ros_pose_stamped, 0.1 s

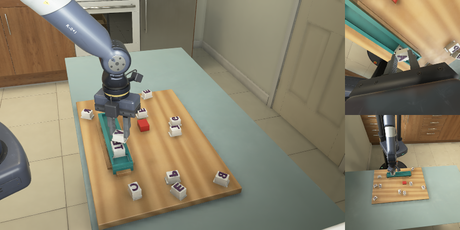R 396 -150 106, 1 0 -100, 52 -85 0, 31. Base. Camera 25 -729 623, 59 59 -56, 73 -68 5
pose: {position: {x: 0.3962, y: -0.1497, z: 0.1055}, orientation: {x: 0.962, y: 0.272, z: 0.004, w: 0.001}}
gripper: {position: 0.0309}
base: {forward: 0.0000, left: 0.0000, turn_left: 0.000}

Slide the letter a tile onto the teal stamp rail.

pose: {position: {x: 0.3778, y: -0.1770, z: 0.1022}, orientation: {x: 0.897, y: 0.443, z: 0.000, w: 0.003}}
gripper: {position: 0.0219}
